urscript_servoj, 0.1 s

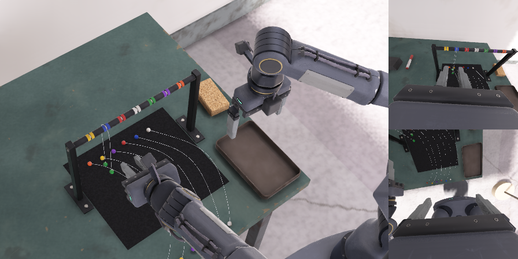R joints -42 29 11 59 -18 108 49, 376 23 430, 0 0 -100, 0 -100 0, 110. L joints 46 -11 41 127 22 -1 -36, 482 264 302, 87 -1 -49, 0 -100 2, 24. Torso joints 532. Camera -165 626 1549, 43 -35 -83, -55 -83 7
servoj([-0.7342, 0.5010, 0.1877, 1.0298, -0.3166, 1.8883, 0.8536]) # right
rq_move(0) # right
servoj([0.8103, -0.1879, 0.7123, 2.2168, 0.3921, -0.0164, -0.6253]) # left
rq_move(200) # left
set_torso([0.532])

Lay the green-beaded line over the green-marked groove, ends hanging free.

servoj([-0.7341, 0.5013, 0.1875, 1.0292, -0.3167, 1.8891, 0.8533]) # right
servoj([0.6586, 0.0491, 0.6313, 2.3038, 0.2455, -0.4635, -0.5762]) # left
